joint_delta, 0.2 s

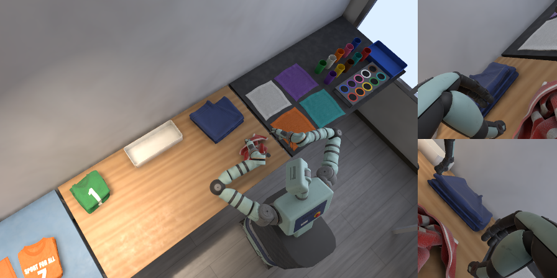R joints 79 73 -33 137 82 -92 91, 538 -136 913, 28 16 -95, 90 28 32, 35, tips 13 16 104, 18 64 105, 4 65 105. L joints 104 58 -58 127 84 -105 119, 557 47 917, 24 -17 -96, -96 11 -26, 31, tips 13 -19 104, 18 -62 105, 4 -64 105. Torso joints 81. Base. Camera 130 711 2662, 31 -24 -92, -51 -86 5

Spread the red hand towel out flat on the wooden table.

R501488489473513509461502t500498500i499501500m500499500 L538482460464570433594505t500505500i500497500m500499500 B500500500
